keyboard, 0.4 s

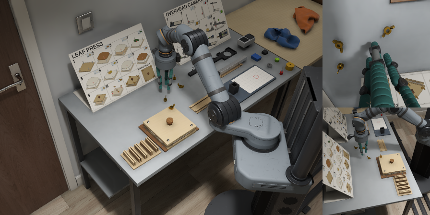R 30 1201 1351, 1 100 1, -21 1 -98, 31. Base. Camera 2057, 1 71 71, 100 -1 0

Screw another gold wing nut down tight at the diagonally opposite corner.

> r3 s19 q41
